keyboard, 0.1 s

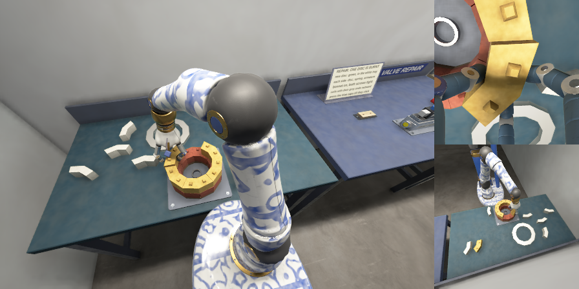R -184 541 375, -9 99 -9, -95 -6 32, 42, tips 0 -32 147, 24 13 145, -24 13 146. Base. Camera 652, 0 78 62, 100 0 0

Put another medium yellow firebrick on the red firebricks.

> f3 x15
